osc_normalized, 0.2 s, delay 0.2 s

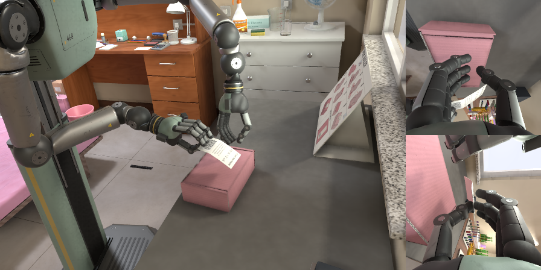R 491 -102 929, 93 -32 -21, 20 -6 98, 0, tips 0 -7 142, 23 13 146, 0 7 142, -23 13 146. L 576 -21 896, 0 -27 -96, 95 -30 8, 10, tips 0 15 145, 23 -13 146, 0 -13 147, -23 -13 147. Base. Camera 660 -933 1439, -17 85 -49, 98 14 -10

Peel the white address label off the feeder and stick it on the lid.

[-0.002, 0.005, -0.002, 0.000, 0.000, 0.000, 1.00, 0.000, 0.000, 0.000, 0.000, 0.000, 0.000, 0.000, 0.000, 0.000, 0.000, 0.000, 0.000, 0.000, 0.000, 0.000, 0.000, 0.000, 0.000, 0.84, 0.000, 0.000, 0.000, 0.000, 0.000, 0.000, 0.000, 0.000, 0.000, 0.000, 0.000, 0.000, 0.000, 0.000, 0.000]
